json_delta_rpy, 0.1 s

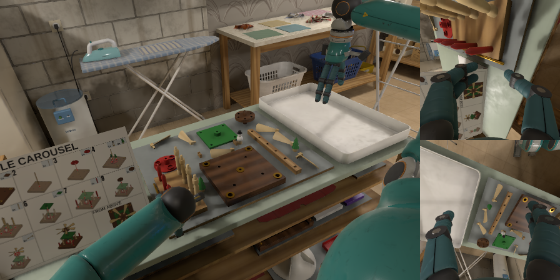R 371 -483 294, 0 0 -100, 0 100 0, 126, tips 0 -75 146, 12 74 147, -12 74 147. L 569 60 81, 59 -27 -76, -72 26 -64, 46, tips 0 34 145, 12 -29 147, -12 -29 147. Base. Camera 98 355 671, 58 -60 -55, -75 -66 -8

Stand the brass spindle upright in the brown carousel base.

{"left": {"grip": 0.35, "thumb": {"thumb_x": 0.0, "thumb_y": 3.6, "thumb_z": 0.9}, "index": {"index_x": 0.0, "index_y": -5.8, "index_z": 1.2}, "middle": {"middle_x": 0.0, "middle_y": -5.8, "middle_z": 1.2}}}
